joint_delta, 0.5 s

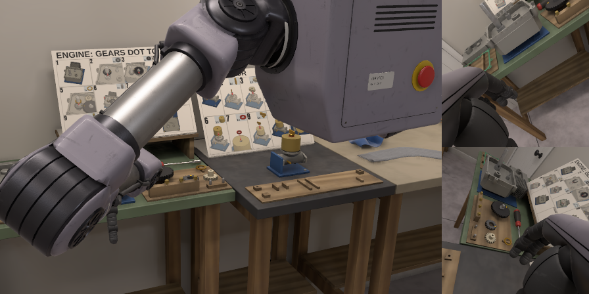R joints 34 25 102 58 -106 -35, 551 -307 249, 0 1 -100, 55 84 1, 60, tips 15 9 124, 24 84 125, 5 84 125, -11 40 66, -27 38 59. L joints -49 56 142 4 -55 53, 292 342 117, 0 0 -100, -100 0 0, 96, tips 15 12 123, 26 -105 124, 5 -106 125, -16 -106 122, -40 -102 103. Torso joints 713. Base. Camera -613 607 597, 82 -48 -32, -50 -87 2

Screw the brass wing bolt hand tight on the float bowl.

done
